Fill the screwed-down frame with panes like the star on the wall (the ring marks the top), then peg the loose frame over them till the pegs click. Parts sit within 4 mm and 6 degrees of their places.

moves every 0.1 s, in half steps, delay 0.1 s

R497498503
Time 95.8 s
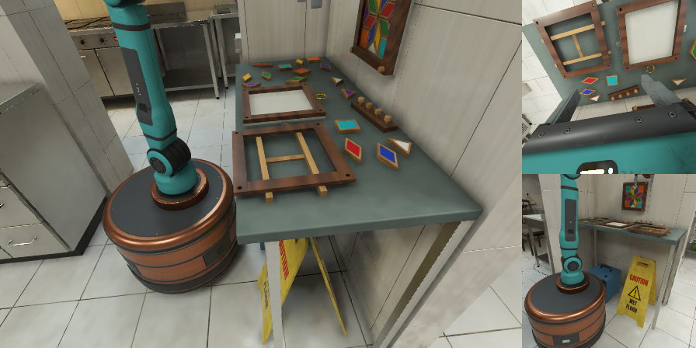C539 R527518409500600500490500600110

R503506503
R509522503500502500492
R523550501
R539584503500504500491
R553610502500504500500
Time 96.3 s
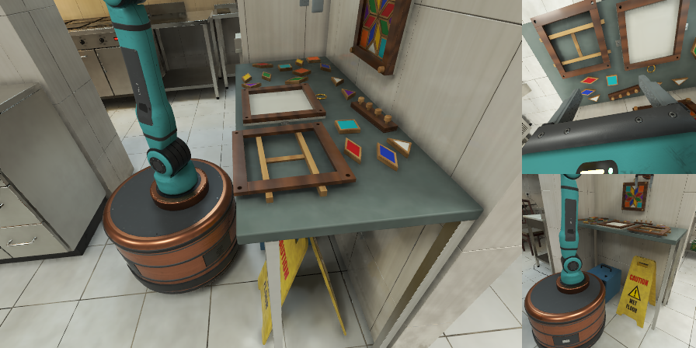C539 R529523409500600500491500600096

R559626502500506500494
R563632501499506498500
R562632504499506498493
R564632503499506498500
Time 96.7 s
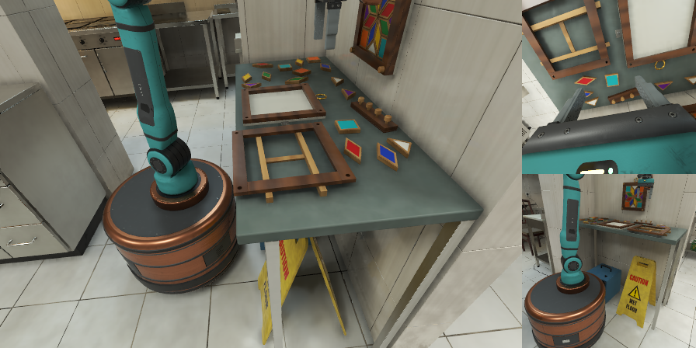C539 R539543409499600500494500600083

R564634503499506498494
R564634503499506498500
R562632504499506498497
R558624503500506500500
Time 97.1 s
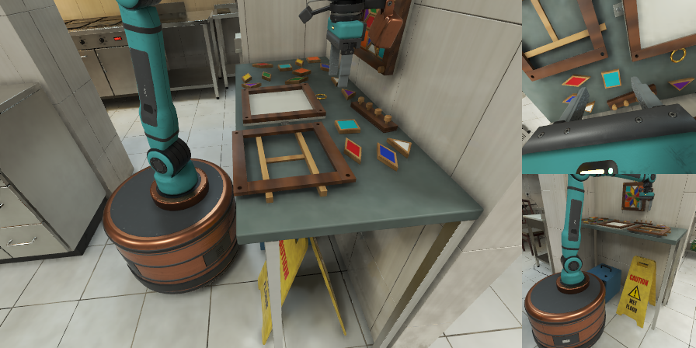C539 R550565409500600500498500600073

R547614502
R532588503500504500500
R517560501499502498500
R507530502
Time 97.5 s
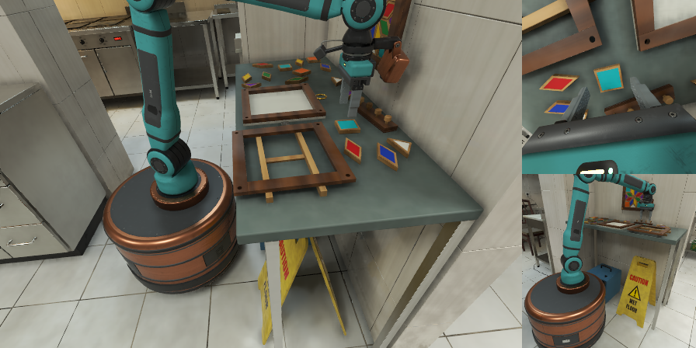C539 R557583410499600500500500600073

hold
hold
hold
hold
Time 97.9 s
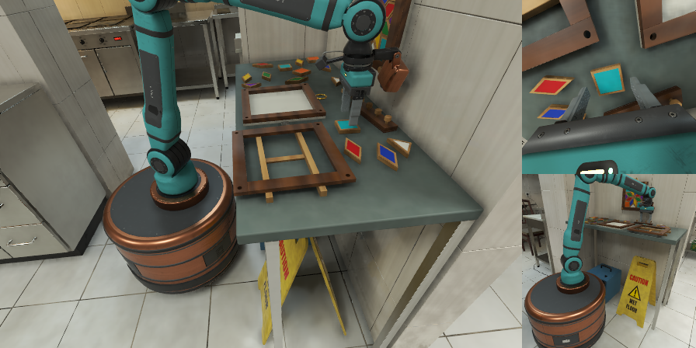C539 R558586410500600500500500600073

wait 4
R496496501
R497494503
hold
hold
hold
R496498501
R498504501
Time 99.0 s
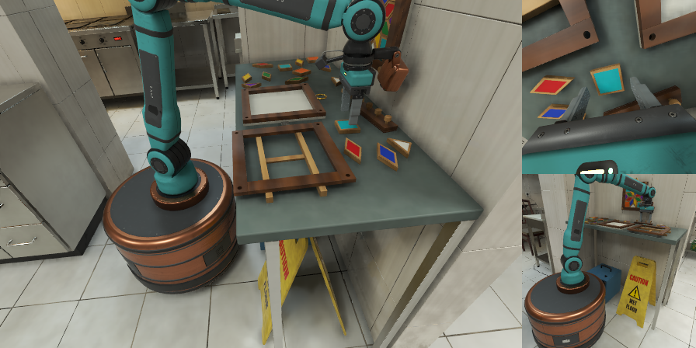C539 R558585410500600500500500600073

R498512501
R500520500
R500524500500498500500
R498524501
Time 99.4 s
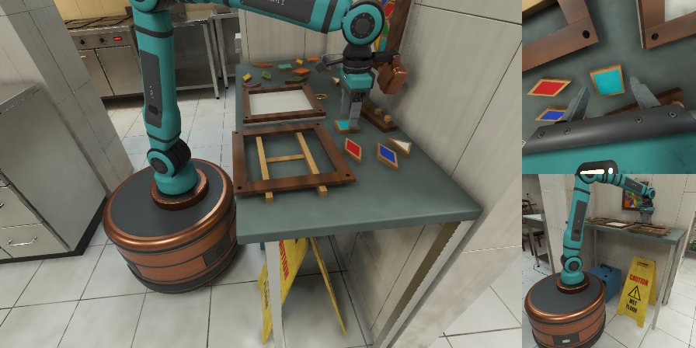C539 R558588410500600500500500600073

R499522503
R499516503
hold
hold
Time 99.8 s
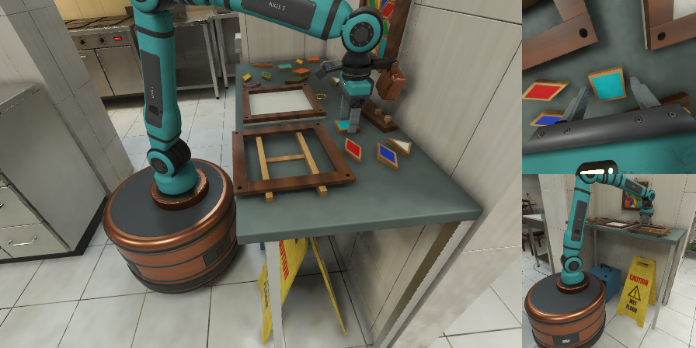C539 R558592410500600500500500600073

hold
R498498501500500500460
R498498501500500500460
R498498501500500500460
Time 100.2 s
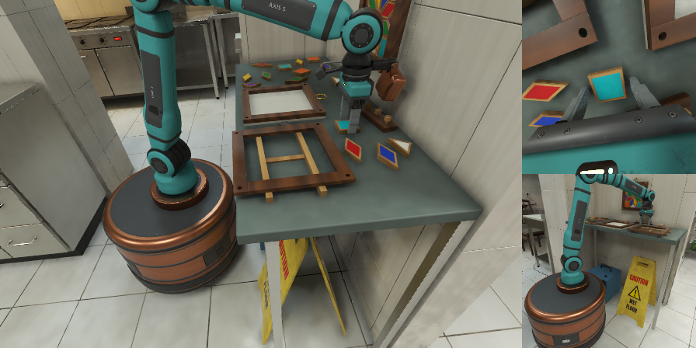C539 R558592410500600500500500600056

R498496501500500500460
R499496503500500500490
R499496503500500500490
R497492503500500500490
R496482501
R496464501
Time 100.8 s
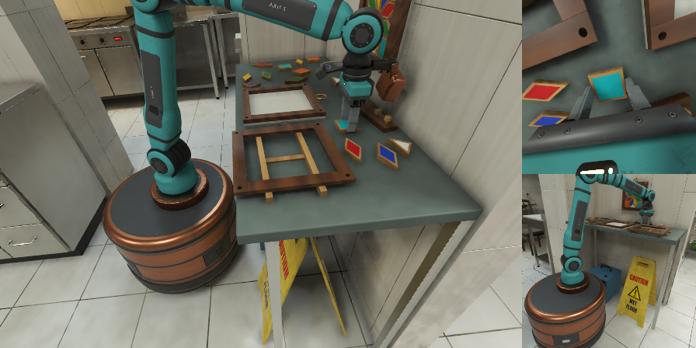C539 R558591410500600500500500600056

R494446502
R480438510
R456444520
R428458533499498498500
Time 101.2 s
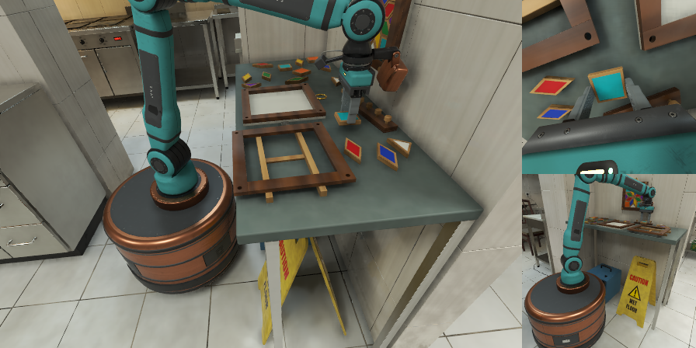C539 R556583411500600500500500600056

R403476545500496500500
R386488552500496500500
R377496557500496500500
R375498558500496500500
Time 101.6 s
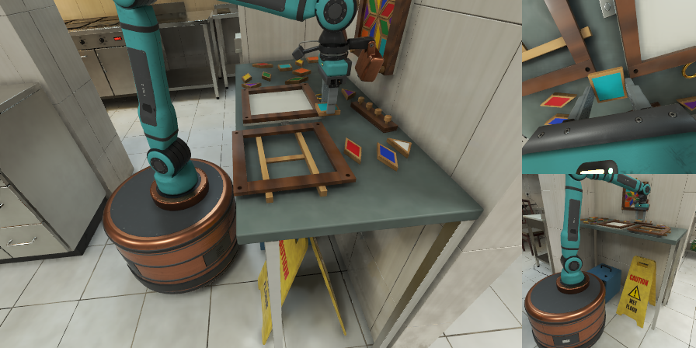C539 R540580418500600500498500600056

R374498558500496500500
R375498558500496500500
R375496556501496502500
R375498556501496502500
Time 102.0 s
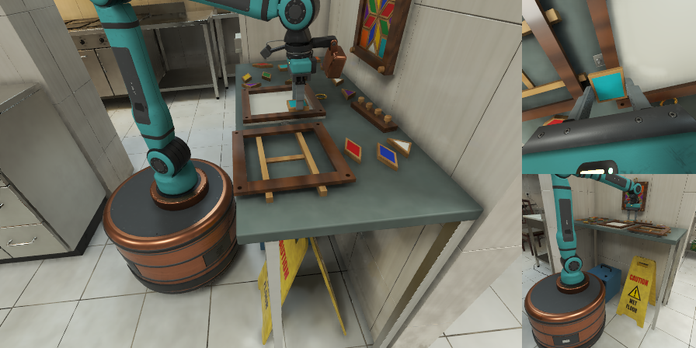C539 R520580427501600500495500600056

R375498556501496502500
R386504552500496500500
R404510542
R434516529
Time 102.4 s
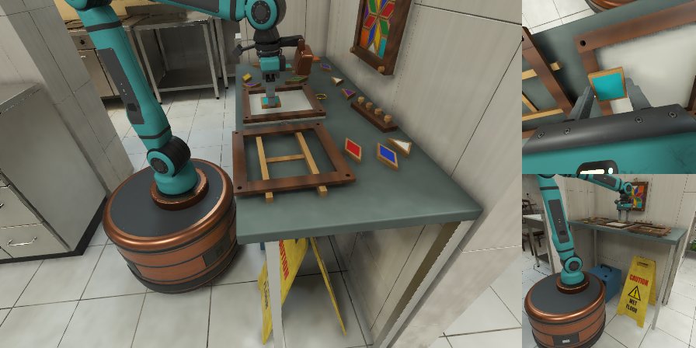C539 R501581435500600500493500600056

R461518516
R483514507
hold
hold
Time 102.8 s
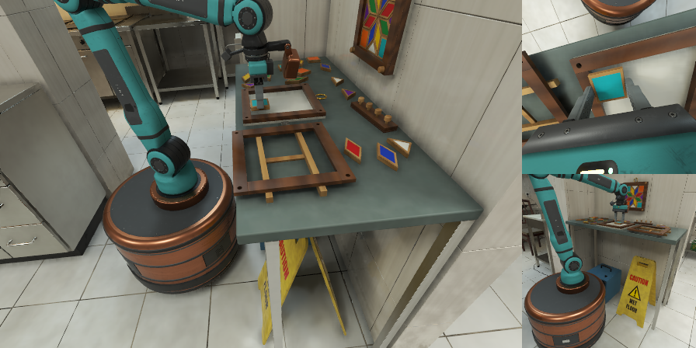C539 R497584437500600500493500600056

R498498501
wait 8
R499504498500498500500
R499508498
R499514498
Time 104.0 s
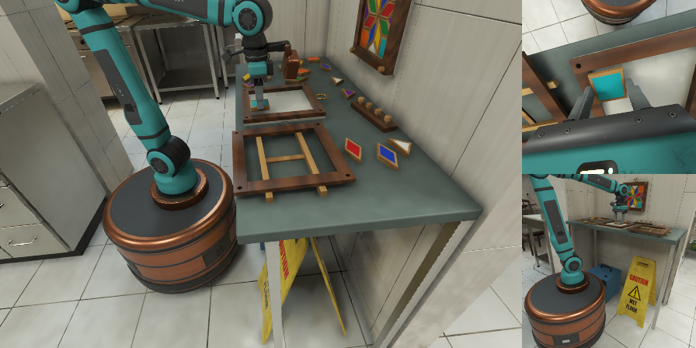C539 R497585437500600500492500600056

R497516499
R496518499
R495516497
R495510497
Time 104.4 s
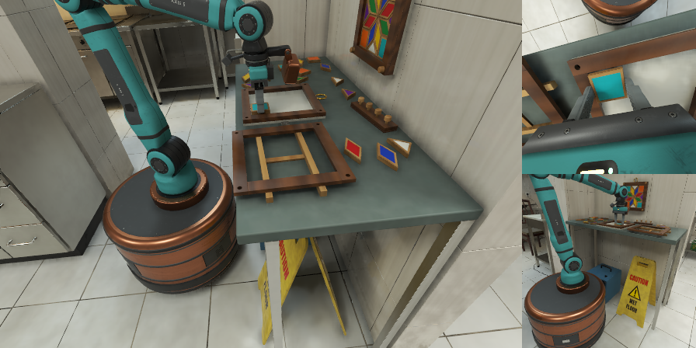C539 R497588437500600500492500600056

R497506497500500500510
R497502499500500500504
hold
hold
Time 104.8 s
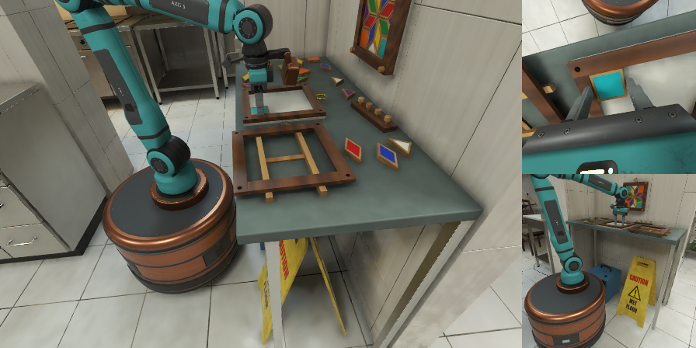C539 R497589436500600500492500600060

R498496501
R499488503
R497480509500496500500
R494470533500488500500
R488468562500480500500
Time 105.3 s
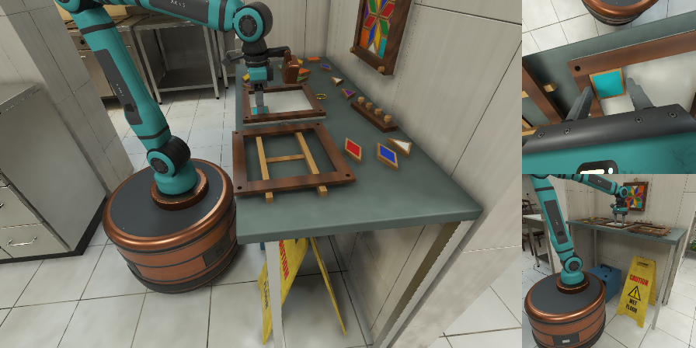C539 R496586438500600500490500600060

R482476598500470500500
R477486622500460500500
R474494640500454500500
R472496647502452499500
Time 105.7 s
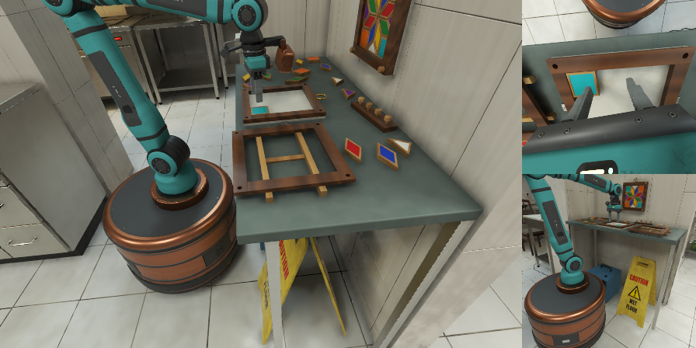C539 R494583455500600499471501596060

R474498651502452499500
R474500651502452499497
R474500651502452499500
R474500651503452501500
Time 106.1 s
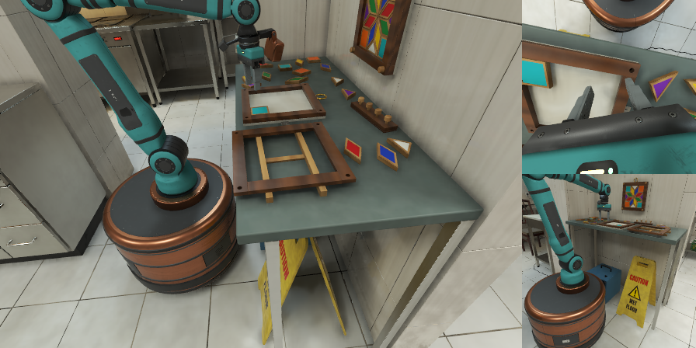C539 R490583479500600499447501585057

R474498651503452501500
R474498651503450501500
R474498651503450501500
R473500649502452499500
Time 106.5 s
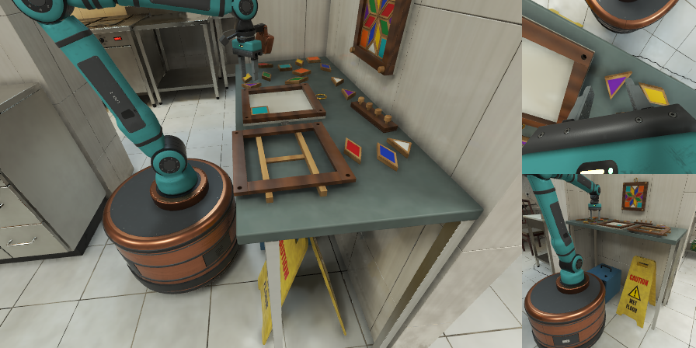C539 R487583499500600499429501570057

R473504636503456501500
R476508618503462501500
R482510585503474501500
R491512551502484499500
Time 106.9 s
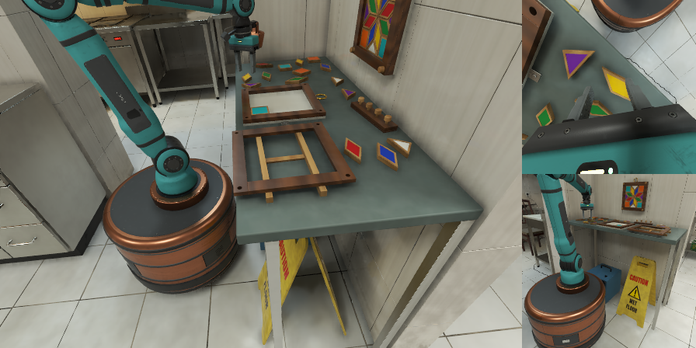C539 R483585522500600499413500550057

R495508525
hold
hold
hold
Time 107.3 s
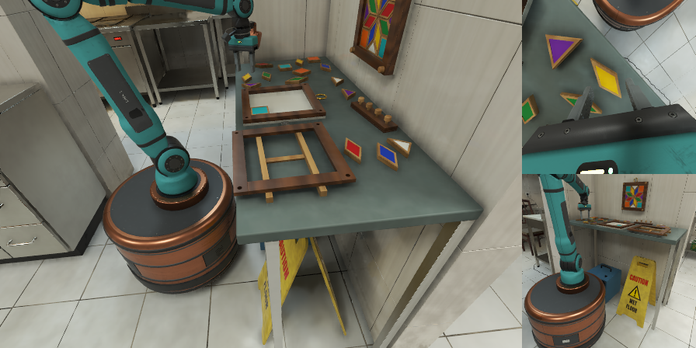C539 R482586525500600500412500547057

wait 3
R499506498
R499512496
R501520496
R501524496
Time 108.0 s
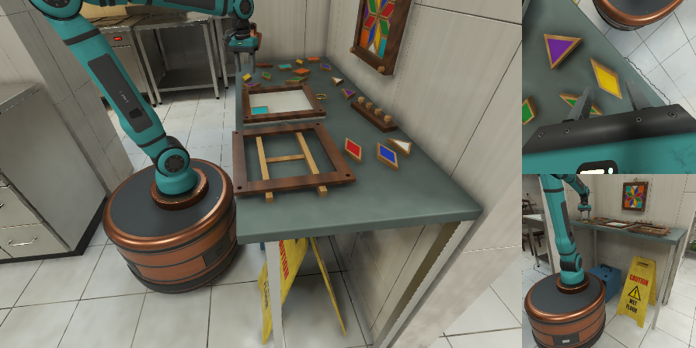C539 R482587525500600500412500547057

R499524496
R499522498
R497514499
hold
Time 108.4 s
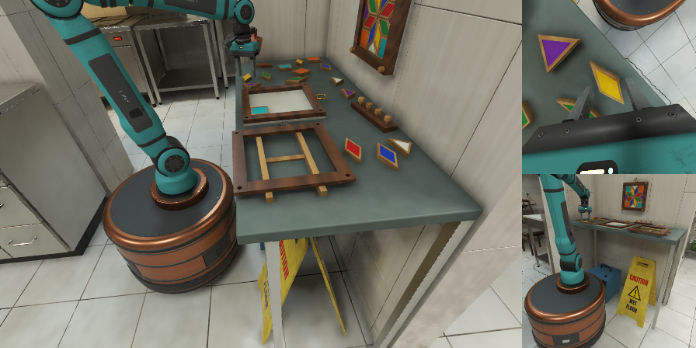C539 R482591525500600500412500547057

hold
hold
R499498498500500500460
R499498498500500500460
R498498501500500500460
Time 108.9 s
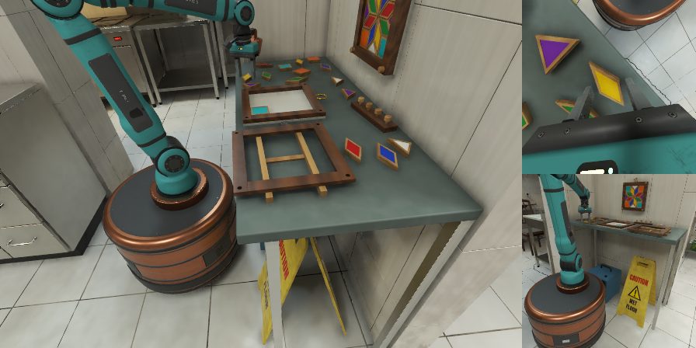C539 R482592524500600500412500547040

R498498501500500500490
R498494501500500500490
R497482499500500500490
R499466496
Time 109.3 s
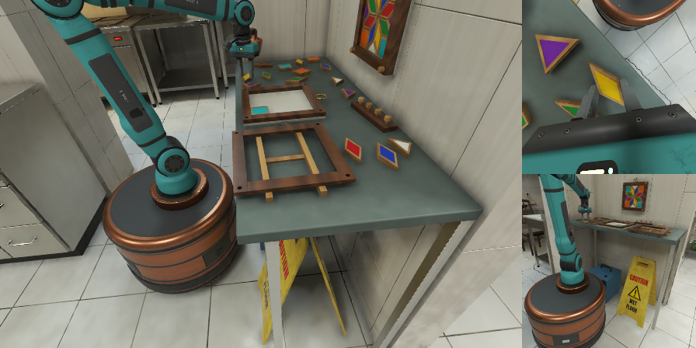C539 R482591525500600500412500547039

R500446492500502500500
R505440475500510500500
R512448450500520500500
R519464421500530500500
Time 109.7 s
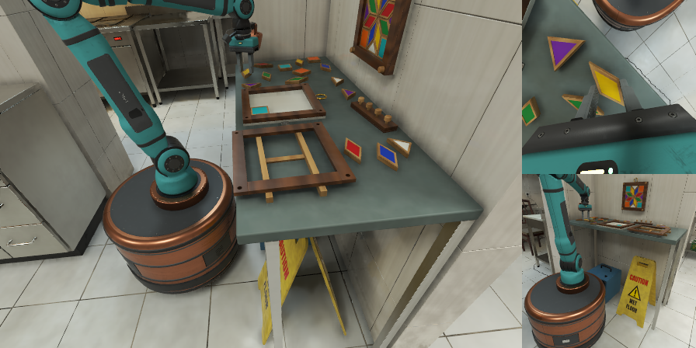C539 R483584523500600500413500549039

R524480396500540500500
R528490380500546500500
R530496373500548500500
R529498372497548499500
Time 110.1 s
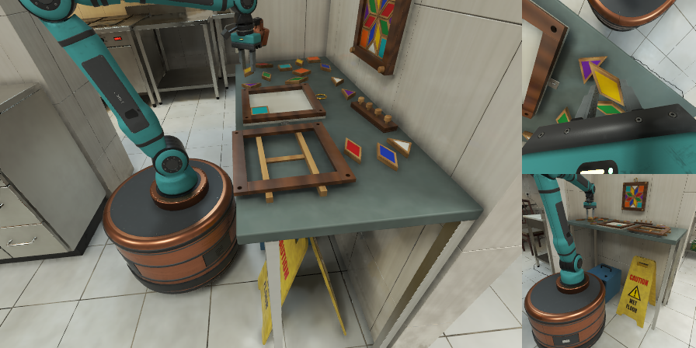C539 R487581507499600501425499567039

R529500372497548499500
R529500372497550499500
R531498371497550499500
R531498371498550501500
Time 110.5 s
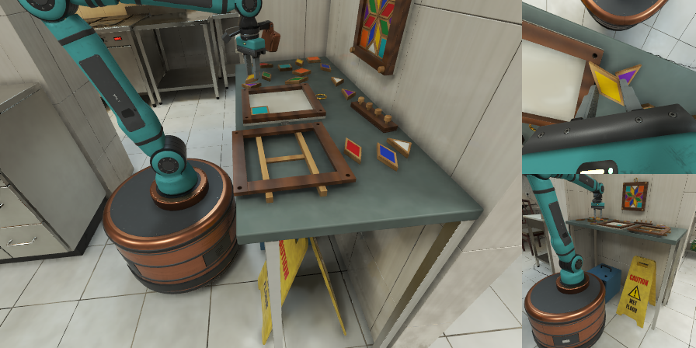C539 R492581487500600501446499584039

R531498371498548501500
R530500369498548501500
R531500371497548499500
R528504380497546499500
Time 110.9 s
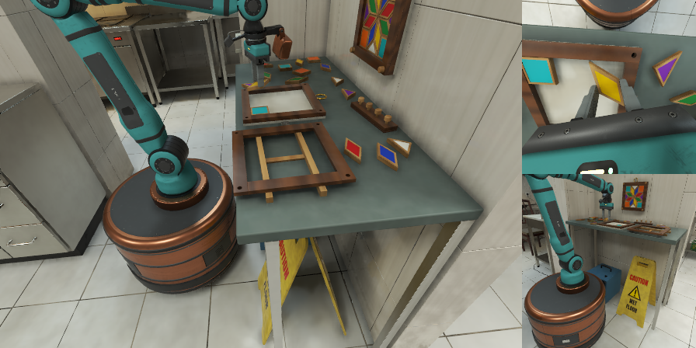C539 R497581466499600501470499595039

R524510401497538499500
R515516428498528501500
R510520457
R504516480
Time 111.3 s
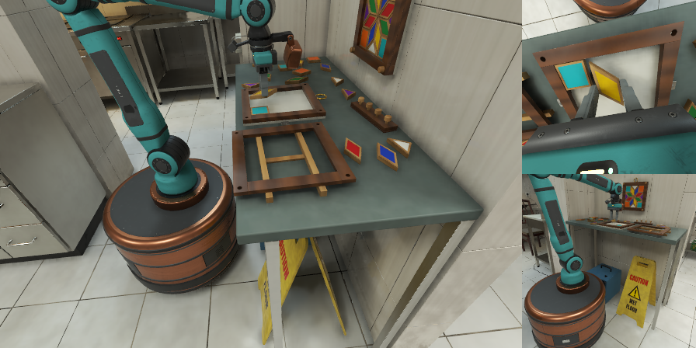C539 R501583451500600501491499600039

hold
hold
hold
hold
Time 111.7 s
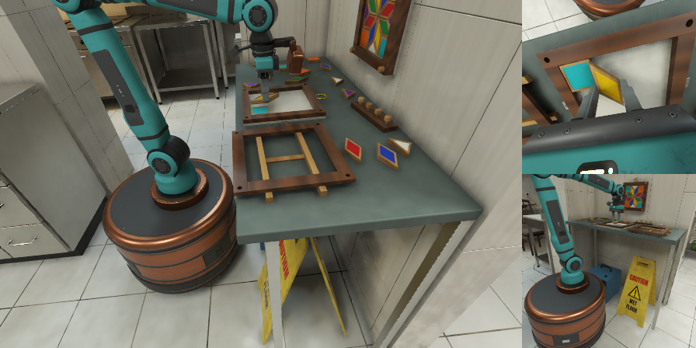C539 R501584450500600500492500600039

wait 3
R498502501
R498506501
R498512501
R498514501
R496516499
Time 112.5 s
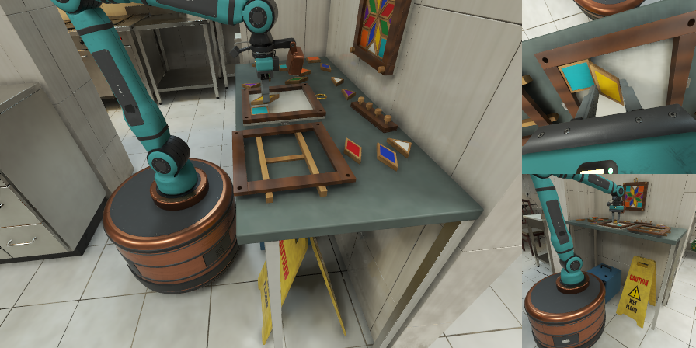C539 R501586450500600500492500600039

R493514498
R493510498
R496506499499500498510
R497502499499500498505
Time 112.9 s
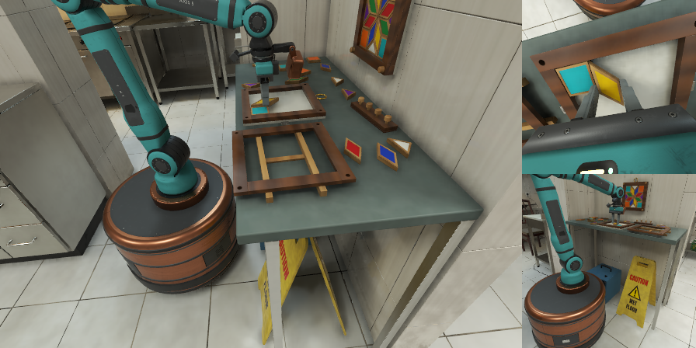C539 R501588449500600500492499600039

R498500501
hold
R498496501
R499488503
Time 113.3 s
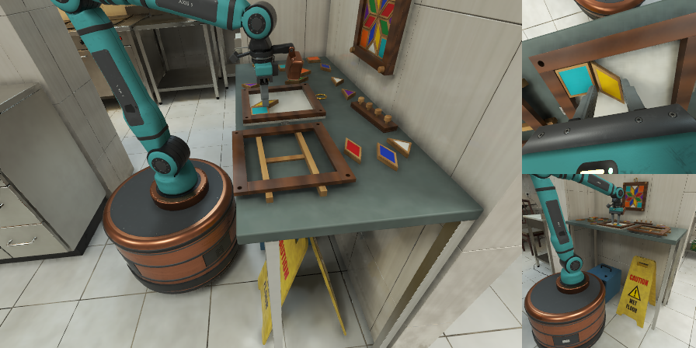C539 R501589449500600500492500600044

R500480508
R504472528
R511470555500500500505
R519476588
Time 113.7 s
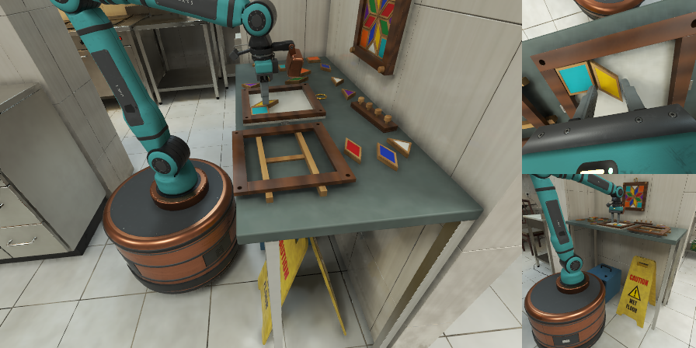C539 R501586452500600500492500600044

R525486614500500500507
R528494630
R530498635500500500503
R530498637
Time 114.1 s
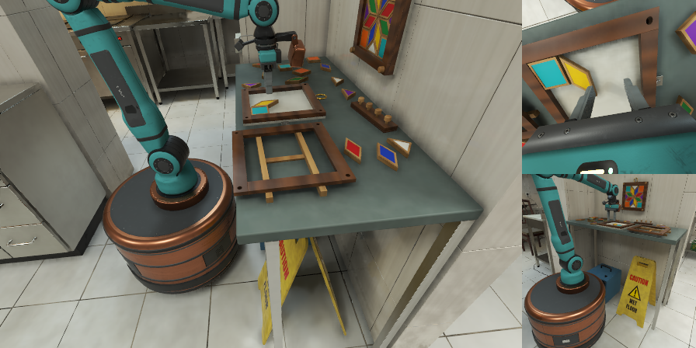C539 R505583469500600499492501600055

R531498639502498499503
R531498639
R531500639502498499503
R531500639
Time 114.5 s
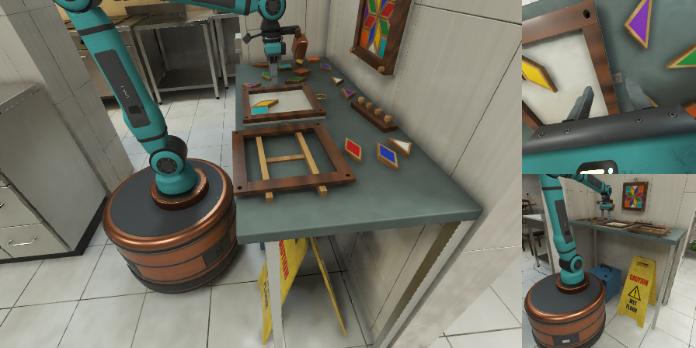C539 R511583491500600499491501600061

R531500639502500499503
R531500639
R531498639503500501503
R531498639
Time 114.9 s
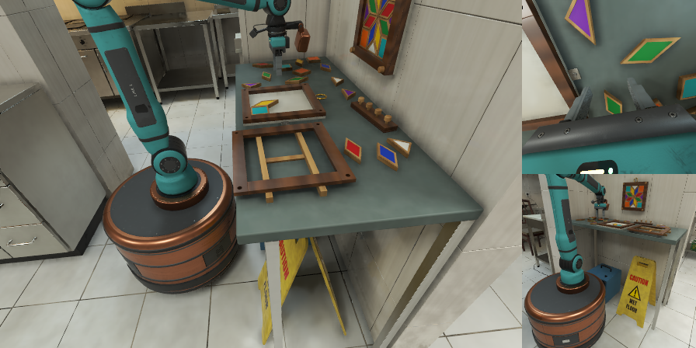C539 R516584513500600499491501600067

R531498639502500499504
R531500639
R530500635
R528504623
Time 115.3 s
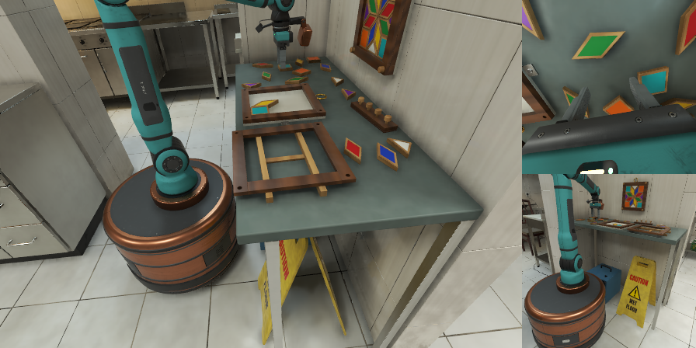C539 R521584535500600499491501600071

R524508606
R517510574
R509510543501498502500
R503506518
